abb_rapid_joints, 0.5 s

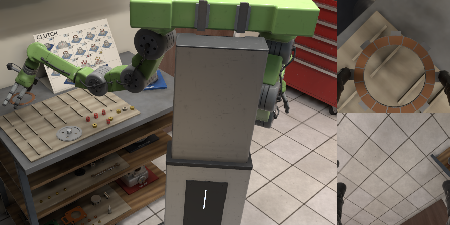R joints 20 -38 63 93 106 164 -5, 349 -296 86, 0 0 -100, 0 100 0, 126, tips 18 -74 147, 18 74 147, -18 74 147, -18 -74 147. L joints 69 24 32 51 142 95 -100, 278 817 112, 2 49 -87, 100 -4 0, 126, tips 18 98 131, 18 -104 128, -18 -64 146, -18 68 145. Torso joints 728. Base. Camera -1082 102 976, 83 3 -55, 6 -100 3
T_ROB_R: MoveAbsJ [20.5,-38.0,63.2,92.9,105.6,164.1,-4.8], vmax, fine, tool0;
T_ROB_R: g_MoveTo 126.1;
T_ROB_R: Set_thumb [18.4,-73.8,146.7];
T_ROB_R: Set_index [18.4,73.6,146.7];
T_ROB_R: Set_middle [-18.4,73.6,146.7];
T_ROB_R: Set_ring [-18.4,-73.6,146.7];
T_ROB_L: MoveAbsJ [68.8,24.1,32.2,50.7,142.4,94.5,-99.8], vmax, fine, tool0;
T_ROB_L: g_MoveTo 126.1;
T_ROB_L: Set_thumb [18.4,98.2,130.9];
T_ROB_L: Set_index [18.4,-104.2,127.7];
T_ROB_L: Set_middle [-18.4,-64.4,146.5];
T_ROB_L: Set_ring [-18.4,67.7,145.4];
Set_torso [728.2];
Set_base [0.0,0.0,0.0];

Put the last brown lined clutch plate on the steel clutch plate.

T_ROB_R: MoveAbsJ [20.5,-38.1,63.2,93.0,105.6,164.1,-4.9], vmax, fine, tool0;
T_ROB_L: MoveAbsJ [57.3,10.5,43.7,61.6,133.3,108.4,-102.0], vmax, fine, tool0;
T_ROB_L: Set_thumb [18.4,98.3,130.9];
T_ROB_L: Set_index [18.4,-104.9,126.0];
T_ROB_L: Set_middle [-18.4,-49.5,149.1];
T_ROB_L: Set_ring [-18.4,53.1,148.2];
